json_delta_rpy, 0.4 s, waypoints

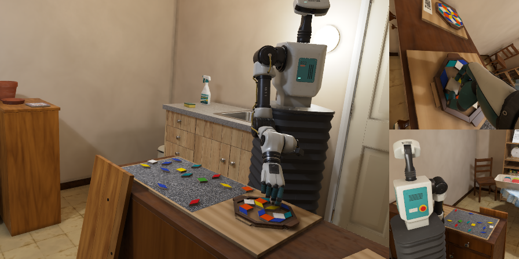R 507 -246 33, 0 0 -100, 99 -15 0, 18, tips 17 23 107, 17 68 108, 6 45 63, -10 42 56, -22 42 51. Base. Camera 1486 -641 496, -97 10 -21, 8 99 7

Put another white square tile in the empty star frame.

{"arm": {"position": {"x": -2.0, "y": 0.2, "z": 0.0}, "rotation": {"roll": -0.1, "pitch": -0.2, "yaw": -0.4}, "grip": 0.03, "thumb": {"thumb_x": -0.4, "thumb_y": 4.9, "thumb_z": -2.2}, "index": {"index_x": 1.1, "index_y": -7.0, "index_z": -2.7}, "middle": {"middle_x": 0.0, "middle_y": 0.1, "middle_z": 0.0}, "ring": {"ring_x": -0.2, "ring_y": 0.2, "ring_z": -0.1}, "little": {"little_x": 0.7, "little_y": -0.8, "little_z": 0.4}}, "base": {"forward": -0.2, "left": 0.0, "turn_left": 0.0}}
